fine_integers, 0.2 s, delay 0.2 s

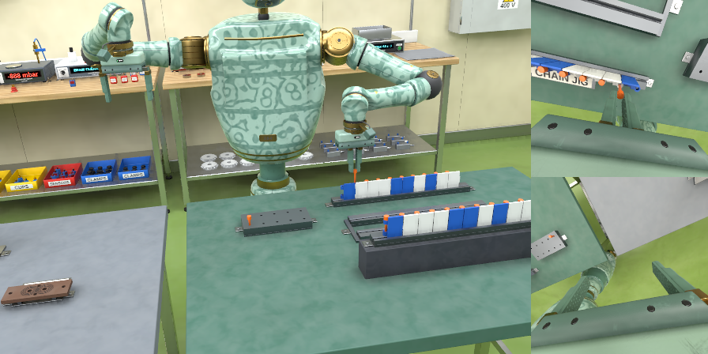R 382 -370 1240, 0 0 -100, 0 -100 0, 110. L 300 274 965, 4 0 -100, 19 -98 0, 11. Camera 1748 113 1590, -91 -7 -41, -6 100 -6
38239,-36975,123951,-31406,19,38,11000,29951,27387,96538,-31253,-3070,-571,1053

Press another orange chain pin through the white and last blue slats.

38258,-36972,123946,-31407,48,40,11000,29981,27395,93721,-31276,-3067,-620,0
